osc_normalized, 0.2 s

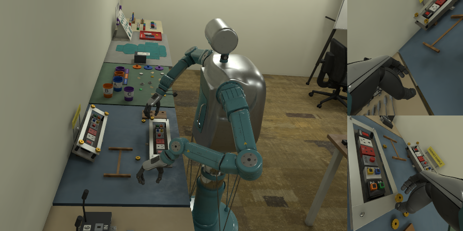R 361 -267 90, 1 0 -100, 81 58 1, 37, tips 15 20 125, 24 73 125, 6 72 126. L 381 359 122, 0 0 -100, -100 0 0, 46, tips 15 -16 124, 21 -77 126, 4 -78 125. Base. Camera 440 1380 1023, -11 -87 -49, -99 7 9

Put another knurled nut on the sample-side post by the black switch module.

[-0.001, 0.000, 0.051, 0.000, 0.000, 0.000, 0.21, 0.000, 0.000, 0.000, 0.000, 0.000, 0.000, 0.000, 0.000, 0.000, 0.000, 0.000, 0.000, 0.000, 0.000, 0.000, 0.03, 0.000, 0.000, 0.000, 0.000, 0.000, 0.000, 0.000, 0.000, 0.000, 0.000, 0.000, 0.000]
